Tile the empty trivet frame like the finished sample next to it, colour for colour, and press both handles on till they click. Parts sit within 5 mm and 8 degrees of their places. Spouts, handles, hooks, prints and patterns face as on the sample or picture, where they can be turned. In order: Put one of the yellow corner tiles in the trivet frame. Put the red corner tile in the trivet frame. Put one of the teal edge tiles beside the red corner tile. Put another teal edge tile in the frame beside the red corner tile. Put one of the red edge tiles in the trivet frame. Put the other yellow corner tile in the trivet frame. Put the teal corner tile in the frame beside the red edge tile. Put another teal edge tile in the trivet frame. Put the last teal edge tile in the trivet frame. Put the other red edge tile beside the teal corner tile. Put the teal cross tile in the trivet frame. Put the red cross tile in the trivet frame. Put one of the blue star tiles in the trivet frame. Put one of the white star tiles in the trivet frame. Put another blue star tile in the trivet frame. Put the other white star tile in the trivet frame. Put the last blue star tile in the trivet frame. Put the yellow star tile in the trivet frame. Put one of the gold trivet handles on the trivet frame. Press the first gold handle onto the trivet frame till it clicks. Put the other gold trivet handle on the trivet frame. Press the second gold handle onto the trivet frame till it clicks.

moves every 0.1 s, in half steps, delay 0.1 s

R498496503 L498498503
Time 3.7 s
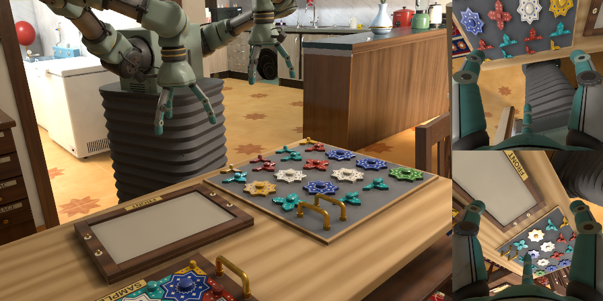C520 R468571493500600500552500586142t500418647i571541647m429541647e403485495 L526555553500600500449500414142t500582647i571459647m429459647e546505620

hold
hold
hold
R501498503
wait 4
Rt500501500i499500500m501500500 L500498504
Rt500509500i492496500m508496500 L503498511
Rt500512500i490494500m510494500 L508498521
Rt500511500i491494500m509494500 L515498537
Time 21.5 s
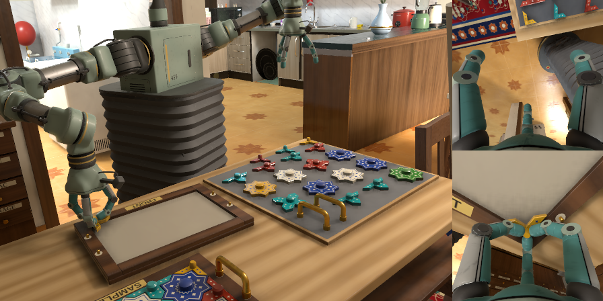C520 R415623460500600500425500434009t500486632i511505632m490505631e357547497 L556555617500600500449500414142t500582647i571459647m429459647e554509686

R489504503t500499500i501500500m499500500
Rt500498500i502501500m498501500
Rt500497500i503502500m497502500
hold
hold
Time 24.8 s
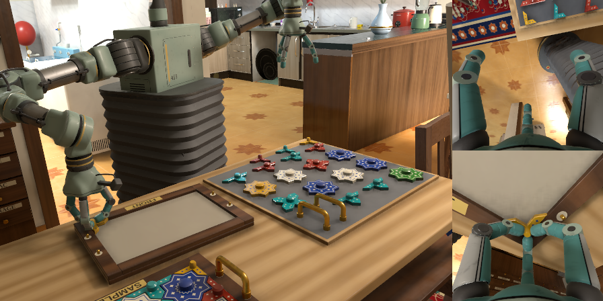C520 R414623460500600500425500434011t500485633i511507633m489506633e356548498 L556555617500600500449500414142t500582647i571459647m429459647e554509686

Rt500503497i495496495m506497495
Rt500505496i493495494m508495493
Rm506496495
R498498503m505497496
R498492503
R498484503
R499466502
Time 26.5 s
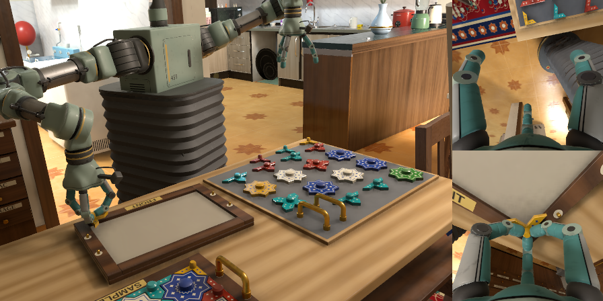C520 R415619460500600501426500433009t500486631i511507631m491505631e356547498 L556555617500600500449500414142t500582647i571459647m429459647e554509687

hold
R502500501500498500500
R502504501500496500500
R502510501
R499514502i494494496m504496497
R496514502
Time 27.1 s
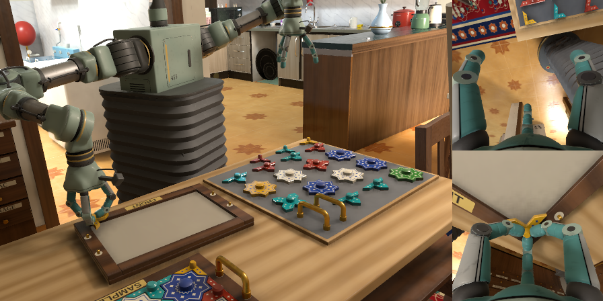C520 R415621460500600501427500432009t500486631i511507631m491505631e357546497 L556555617500600500449500414142t500582647i571459647m429459647e554509687

R491512504t500503498i496496497m503497498e499506502
R490508506t500501499i499499499m501499499e494510506
R491504504t500499500i501501500m500501500
Rt500498500i502501500m498502500
Rt500498500i502501500
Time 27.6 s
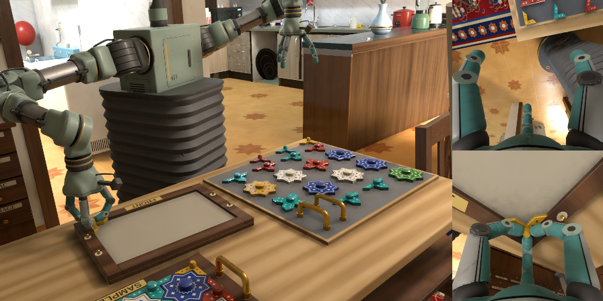C520 R413624460500600501427500432012t500484631i512507632m490505631e356548498 L556555617500600500449500414142t500582647i571459647m429459647e554509686

hold
Ri501501500m498501500
Ri502501500m497502501
Rt500500501i502501501m497502502
R499490502t500499501m497502501
R499480502m498501501
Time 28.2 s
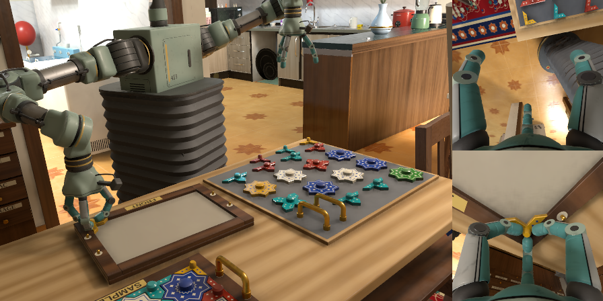C520 R413623460500600501427500432018t500483632i515509632m486508632e356548498 L556555617500600500449500414142t500582647i571459647m429459647e554509686

R510464511
R530446525498504499500i501500500
R563444547498512499500t500497500i504502500m497502500
R600454571500522500500
R627470592500532500500
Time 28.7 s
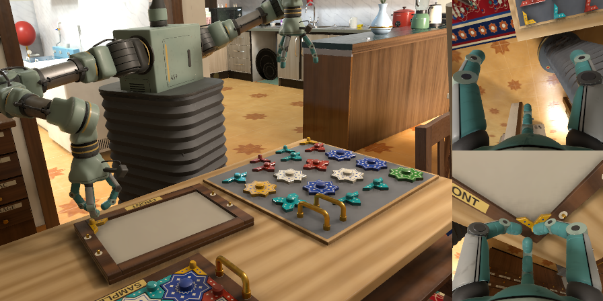C520 R422615466500600500423500436024t500480632i517510632m483510632e358546496 L556555617500600500449500414142t500582647i571459647m429459647e554509686

R640484604500536500500
R645492612500540500500
R642496617500540500500
R640496621500542500500e663452434
R638496624501542498500e680452444
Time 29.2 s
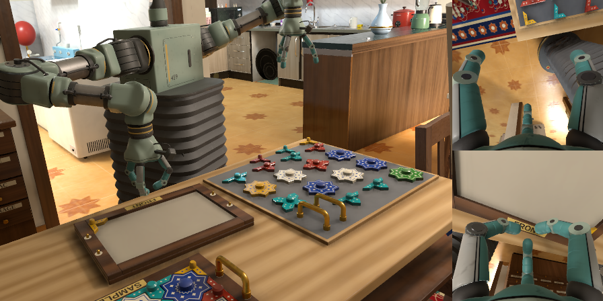C520 R451613487499600499409499458026t500479632i519511633m482510632e382538482 L556555617500600500449500414142t500582647i571459647m429459647e554509686

R637496626501542498500
R635498625501542498500
R633498628501542498500
R631498632501540498500
R630498633501540498500
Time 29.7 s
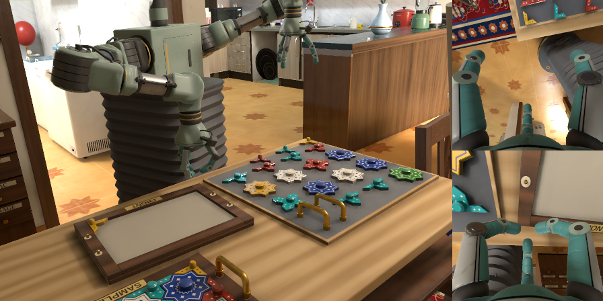C520 R478613512499600499401499485026t500479632i519511633m482510632e422533477 L556555617500600500449500414142t500582647i571459647m429459647e554509687

R628498637501540498500
R625498637501542498500e692518561
R623496641501542498500
R619498641501542498500
R616496641501540498500
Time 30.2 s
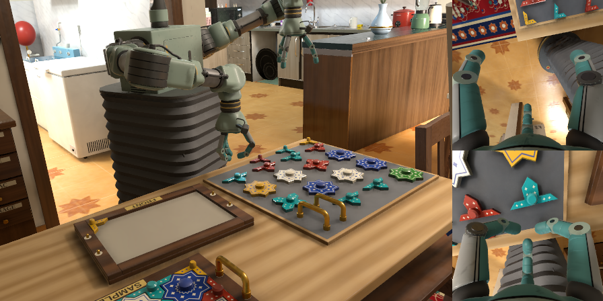C520 R502614537499600499401500511026t500479632i519511633m482510632e453536485 L556555617500600500448500414142t500582647i571459647m429459647e553509687

R604502630501534498500
R586508609501522498500
R559512577501512498500
R530512543
R510508518
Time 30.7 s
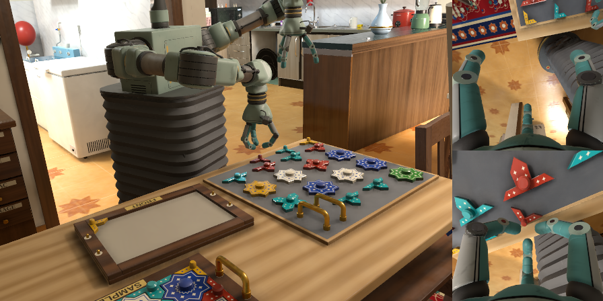C520 R521615560500600500404500529026t500479632i519511633m482510632e481541504 L556555618500600500449500414142t500582647i571459647m429459647e553509687

hold
R498502499500500500500
hold
hold
hold
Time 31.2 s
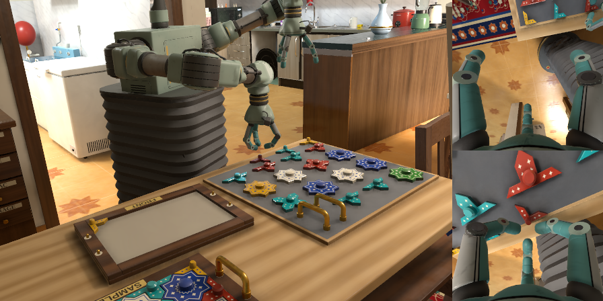C520 R521616561500600500404500529026t500479632i519511633m482510632e482542505 L556555618500600500449500414142t500582647i571459647m429459647e553509687

hold
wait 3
R495498497
hold
hold
hold
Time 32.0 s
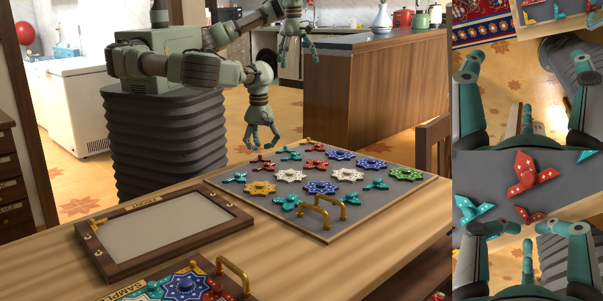C520 R521616560500600500404500529026t500479632i519511633m482510632e481542505 L556555618500600500449500414142t500582647i571459647m429459647e553509687

hold
R496514500
R495530497
R493544496
R495544497t500505500i496498500m503498500
R497536498i491495500m504498500
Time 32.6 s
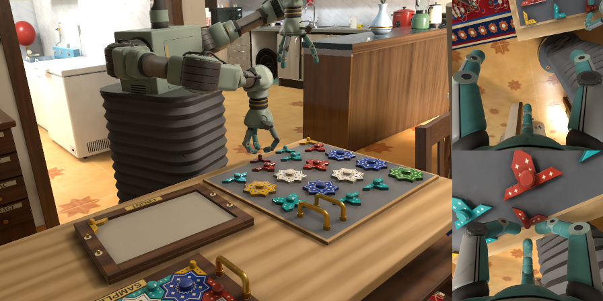C520 R521621560499600500404500529026t500479632i519511633m482510632e481546505 L556555618500600500449500414142t500582647i571459647m429459647e553509687

R497522501t500505500i494496500m504498500
R497512501t500504500i496497500m504497500
R496504500t500503500i497498500m504497500
Rt500498500m504497500
Rt500500499i497498498m503499498
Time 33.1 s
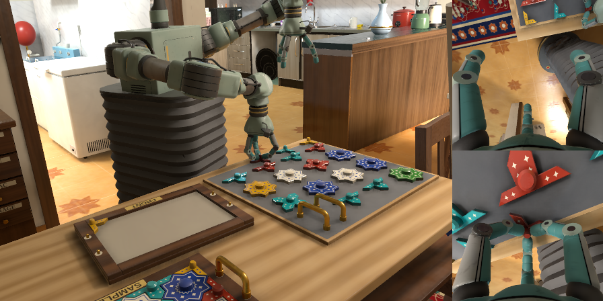C520 R521625560500600500404500529012t500485632i511506633m487507633e481548505 L556555618500600500449500414142t500582647i571459647m429459647e553509687

Rt500502498i496498497m504499497
hold
Rt500504499i496498498m503498498
Rt500504499i496497498
R497494501i495497497m504497497
R497486501t500504498i494496497m505497497
